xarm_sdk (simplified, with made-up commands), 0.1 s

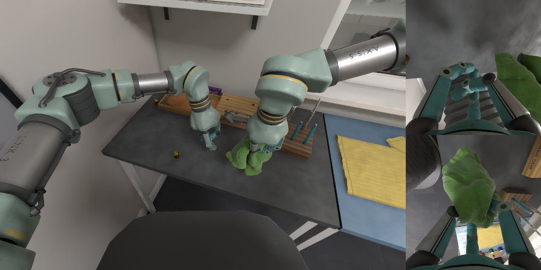R 418 -162 166, 17 -8 -98, 65 -74 17, 9, tips 0 22 116, 7 7 144, -6 -1 142. L 497 -43 87, -20 -27 -94, 38 -91 18, 12, tips 0 -28 101, 6 -3 145, -7 -2 145. Base. Head -1 47. Camera 106 -2 565, 68 -1 -74, -1 -100 0
right.set_servo_cartesian([418.0, -161.6, 165.7, 170.0, -3.9, 42.3])
right.set_gripper_position(56)
right.move_thumb(0.0, 21.9, 116.0)
right.move_index(7.3, 6.8, 143.9)
right.move_middle(-6.2, -0.7, 142.2)
left.set_servo_cartesian([496.7, -43.1, 86.8, 169.2, 16.3, 19.9])
left.set_gripper_position(71)
left.move_thumb(0.0, -27.8, 100.6)
left.move_index(5.7, -3.0, 144.8)
left.move_middle(-7.3, -1.9, 145.4)
base.move(0.0, 0.0, 0.0)
head.move(-0.7, 47.2)

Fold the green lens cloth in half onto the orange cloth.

right.set_servo_cartesian([426.6, -168.9, 189.4, 172.2, -3.1, 41.7])
right.set_gripper_position(34)
right.move_thumb(0.0, 28.4, 103.1)
right.move_index(-2.4, -1.6, 138.6)
right.move_middle(1.8, -1.2, 138.7)
left.set_servo_cartesian([510.4, -30.7, 96.4, 154.4, 15.8, -1.3])
left.set_gripper_position(49)
left.move_thumb(0.0, -27.8, 101.6)
left.move_index(3.6, -2.5, 144.7)
left.move_middle(-3.7, -2.7, 144.8)
